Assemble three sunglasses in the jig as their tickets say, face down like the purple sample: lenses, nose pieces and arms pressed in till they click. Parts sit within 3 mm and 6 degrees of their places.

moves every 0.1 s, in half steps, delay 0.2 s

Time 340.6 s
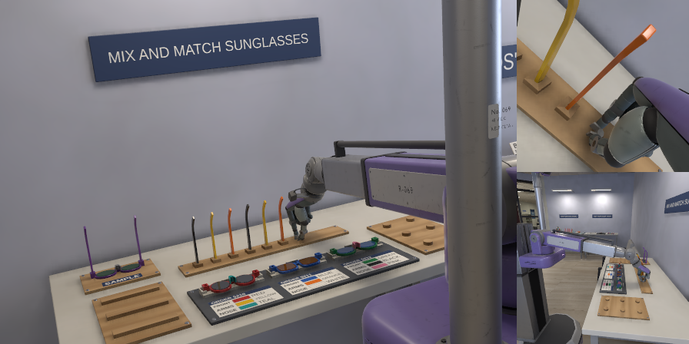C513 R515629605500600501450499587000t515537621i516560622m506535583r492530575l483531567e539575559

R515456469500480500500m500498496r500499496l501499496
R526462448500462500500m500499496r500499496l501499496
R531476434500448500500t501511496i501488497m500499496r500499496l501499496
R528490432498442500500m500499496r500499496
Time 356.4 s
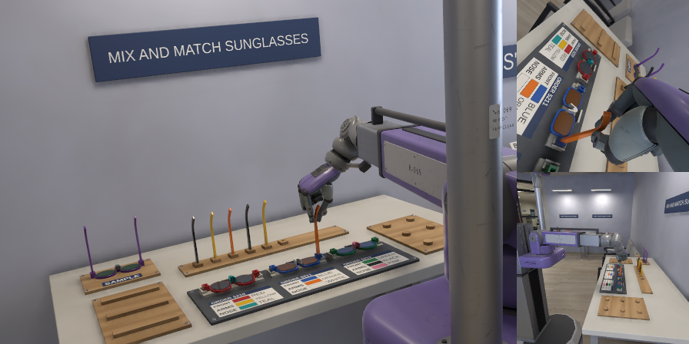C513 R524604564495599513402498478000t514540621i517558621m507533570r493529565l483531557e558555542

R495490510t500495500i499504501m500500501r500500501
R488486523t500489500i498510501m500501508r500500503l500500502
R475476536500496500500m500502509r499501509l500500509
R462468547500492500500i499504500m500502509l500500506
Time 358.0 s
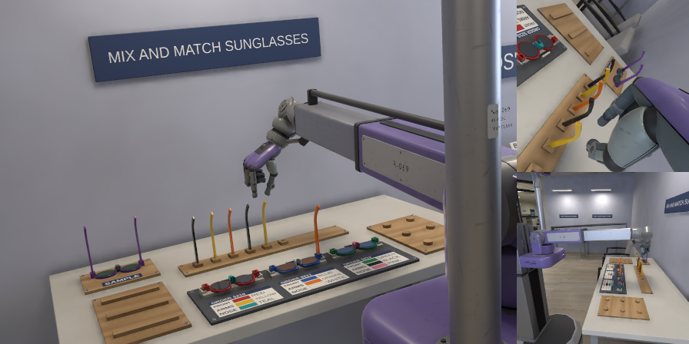C513 R491593596494599512409500459007t515529622i515566623m506536587r492531578l482532570e526545581

hold
R504520496502500500500t500502500i500498500
R504542494504502500500t500503499i500497500
R504550496t501513496i502487498m500499498r500499497l501500499
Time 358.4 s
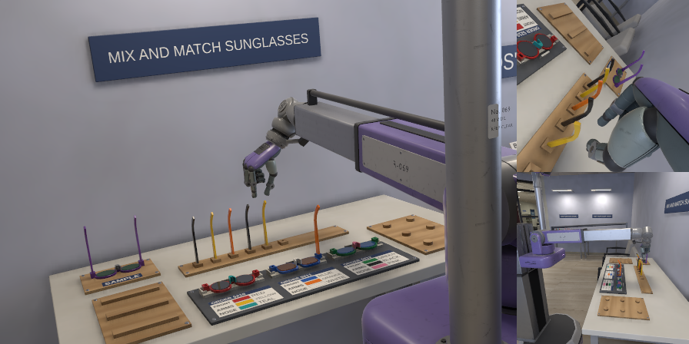C513 R491594596494599513409500459007t515530622i515566623m506536587r492531578l482532570e527546580

R502542498t500502500i501498500m500500501r500500499l500500501
R502534498t500508498i501492498m500500499r500500499l501500500
R502528498t499496502i499505501m500500501r500500501l500500501
R502514498i499504501
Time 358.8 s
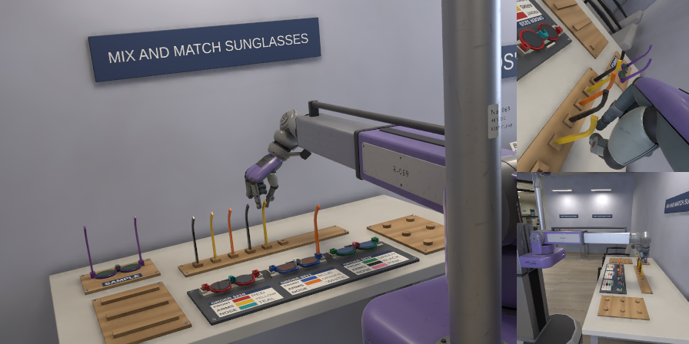C513 R492604596494599514408500460000t516537621i517559622m506536586r492531577l482532570e527554579

R502504498t499495501i499505501
Rt500498500
hold
Rt500502500i500499500
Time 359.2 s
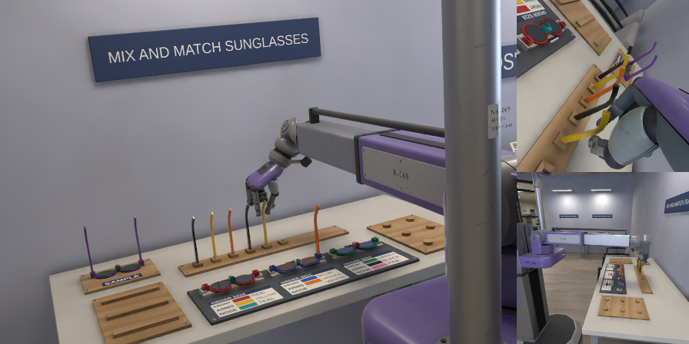C513 R492607596494599514408500460000t515534622i516562622m506536587r492531578l482532570e527556579

Rt500505500i500495499
Ri501495499
Rt500504500i501495499
Rt500504500i500496499
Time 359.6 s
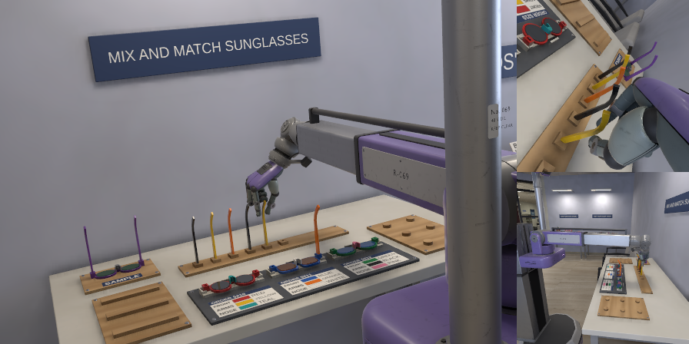C513 R492607596494599514408500460000t515536622i516559622m506536587r492531578l482532570e527556579

Rt500504500i500497499
Rt500503498r500500499
Rt502514493i502487495m500499497r500499497l501500498
Rt503524487i504477490m500498496r500499496l502499496
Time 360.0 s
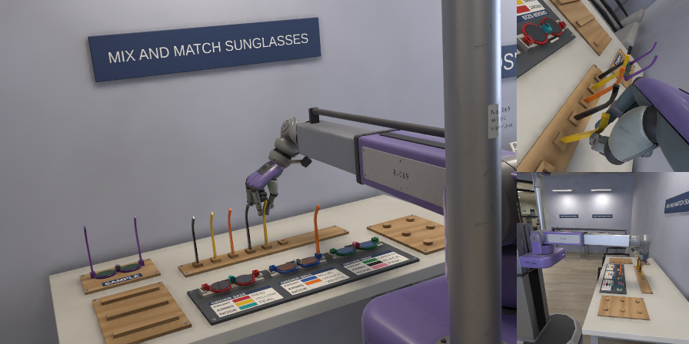C513 R492607596494599514408500460000t515538622i517556621m506536587r492531578l482532570e527556579

Rt504527485i505474487m500498496r500499496
Rt504526486i505474488m500498496r500499496l502499496
Rm500498496r500499496l501499496
Rm500498496r500499496l501499496
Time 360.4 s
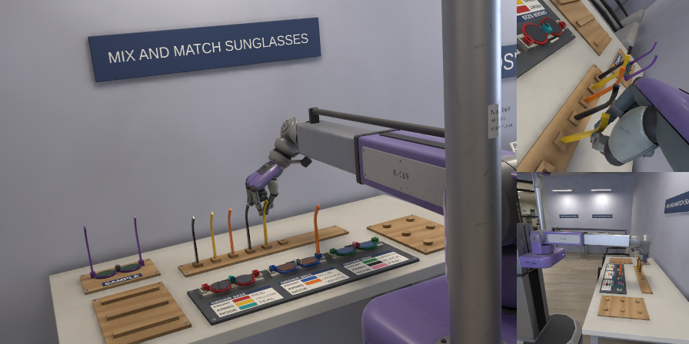C513 R492607596494599514408500460000t515540621i517554620m506535584r492530575l483531566e527556579

Rt504527486m501498496r500499496l501499496
Ri505476488m501499496r500499496l501500497
R502496498m500499496r500499496
R502482496m500499496r500499496l500501498
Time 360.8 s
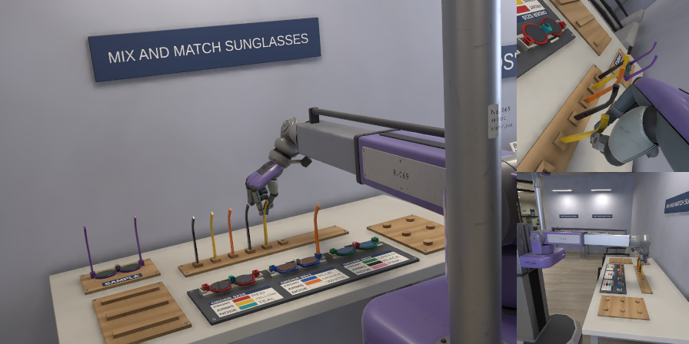C513 R492607596494599514408500460000t515540621i517553620m507534581r492528570l484530560e527556579

R501464492m500499496r500500496
R498454472m500499496l500501498
R494458447t506527485m500499496r500500497
R492470423m500499496r500500497
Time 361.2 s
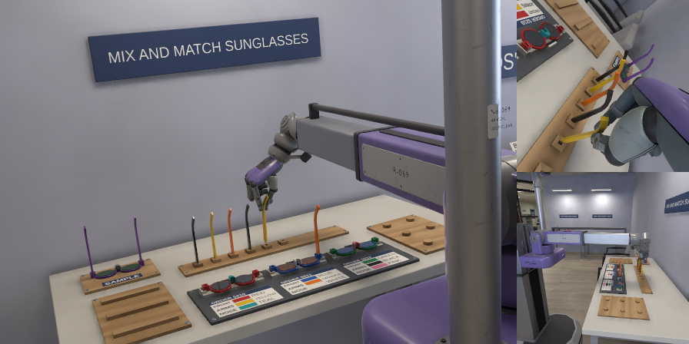C513 R491601593494599514408500460000t514540621i517553620m506534577r492528566l483531558e527551577

R489482407m501499496
R490490399m501499496r500501498
R490492401498498500500
R490494401
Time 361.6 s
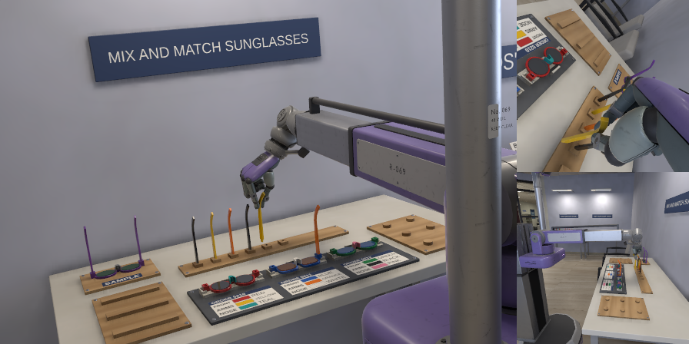C513 R489597576494599515408500460000t514540621i517553620m507532572r492528564l483531556e526548559

R490494401
R491496407
R493502417
R495516437
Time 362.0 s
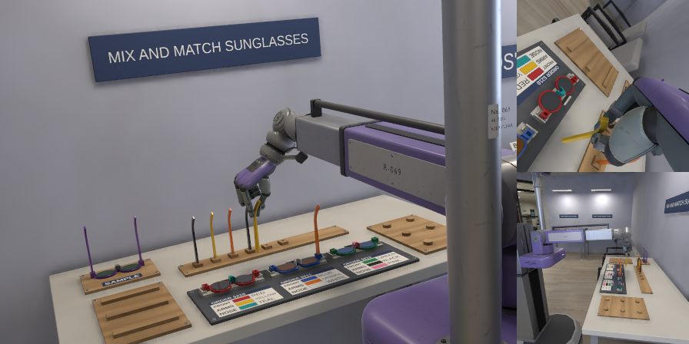C513 R486596553494599514409500459000t514540621i517553620m507532571r493529564l483531556e524547540

R497526458
R500520480
hold
hold
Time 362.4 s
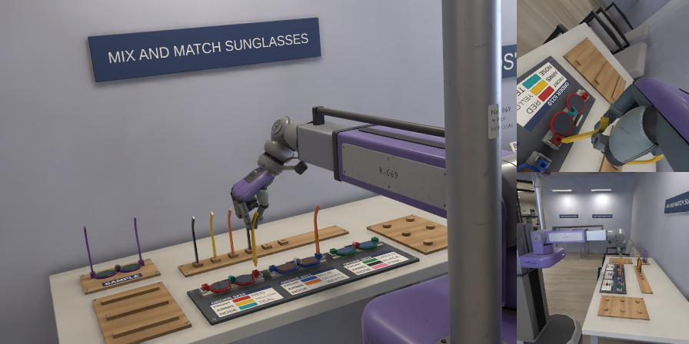C513 R485600546494599514409500459000t514540621i517553620m507532571r493529564l483531556e524551531

R502498500
Rt508527485
R500498498500512500500
R498498498500524498500
R498498496498532496500
